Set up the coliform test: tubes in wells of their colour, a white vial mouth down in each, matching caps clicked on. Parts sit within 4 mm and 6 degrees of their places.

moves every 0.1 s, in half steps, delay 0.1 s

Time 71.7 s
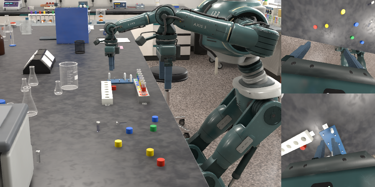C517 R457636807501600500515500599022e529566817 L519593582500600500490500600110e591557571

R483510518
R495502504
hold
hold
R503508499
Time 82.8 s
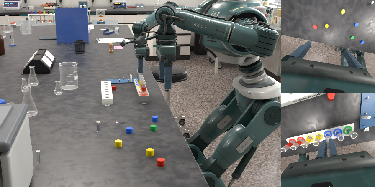C517 R498629762500600500490500600010e537560824 L519593582500600500490500600110e591556571

hold
hold
R500496500
R499480502
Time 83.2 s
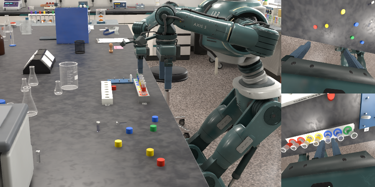C517 R498629762500600500490500600022e537560824 L519593582500600500490500600110e591556571

R496462512
R485464544
R474480579
R468506598
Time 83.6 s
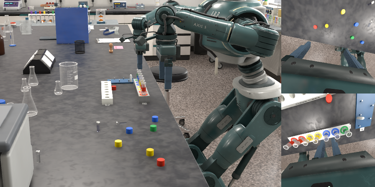C517 R495622770500600500490500600022e542559828 L519593582500600500490500600110e591556571

R467528605
R468544603
R470552599
R474556583
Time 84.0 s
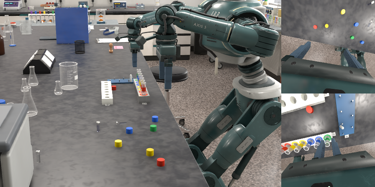C517 R489629789500600500490500600022e550562832 L519593582500600500490500600110e591556571

R480554562e505506503
R488534535
R496512512
hold
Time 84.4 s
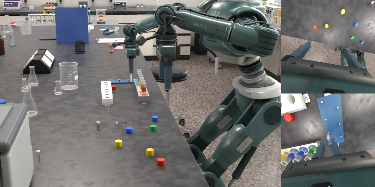C517 R485638801500600500490500600022e550563832 L519593582500600500490500600110e591556571

hold
R498510499
R499522497
R499532497
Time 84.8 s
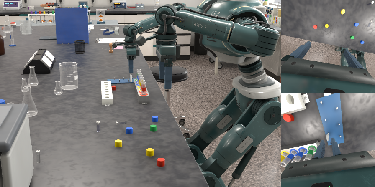C517 R485640800500600500490500600022e549563832 L519593582500600500490500600110e591556571

R500532500
R500522500
hold
hold
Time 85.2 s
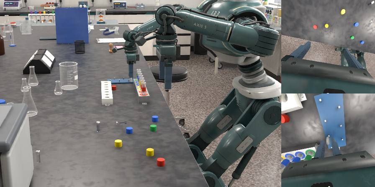C517 R485644800500600500490500600022e548565831 L519593582500600500490500600110e591556571

hold
R500500500500500500486
hold
hold
hold
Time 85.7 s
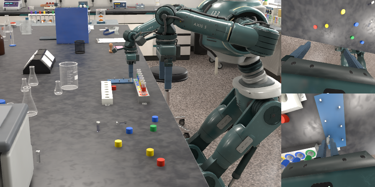C517 R485644800500600500490500600010e548565831 L519593582500600500490500600110e591556571

hold
hold
R501484498500500500497
R501456498
R503432481
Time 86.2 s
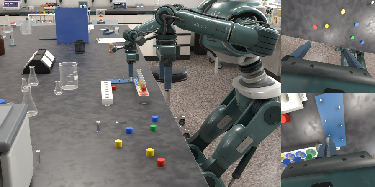C517 R485638800500600500490500600010e549564832 L519593582500600500490500600110e591556571

R507424456
R514430432
R517446414e477482488 Le500502500
R520460404e466484482
